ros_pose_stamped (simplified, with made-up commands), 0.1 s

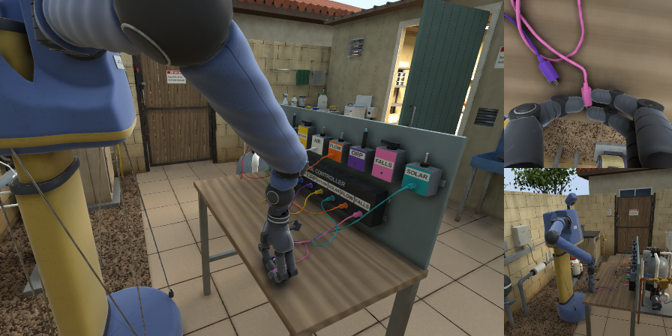R 550 -525 5, 0 0 -100, 15 -99 0, 6, tips 0 -17 158, 15 13 159, -15 9 159. Base. Camera 278 -1074 550, 31 89 -33, 94 -33 2
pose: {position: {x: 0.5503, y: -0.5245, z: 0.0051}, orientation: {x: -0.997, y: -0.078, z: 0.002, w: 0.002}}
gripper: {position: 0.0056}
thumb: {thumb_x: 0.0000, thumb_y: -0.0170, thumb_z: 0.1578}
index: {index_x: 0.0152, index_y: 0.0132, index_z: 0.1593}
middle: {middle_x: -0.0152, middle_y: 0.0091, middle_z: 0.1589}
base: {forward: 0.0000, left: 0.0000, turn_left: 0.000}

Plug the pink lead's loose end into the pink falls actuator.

pose: {position: {x: 0.5520, y: -0.5308, z: 0.0048}, orientation: {x: -0.997, y: -0.078, z: 0.001, w: 0.001}}
gripper: {position: 0.0000}
thumb: {thumb_x: 0.0000, thumb_y: -0.0135, thumb_z: 0.1559}
index: {index_x: 0.0152, index_y: 0.0102, index_z: 0.1579}
middle: {middle_x: -0.0152, middle_y: 0.0075, middle_z: 0.1579}
base: {forward: 0.0001, left: 0.0001, turn_left: 0.000}
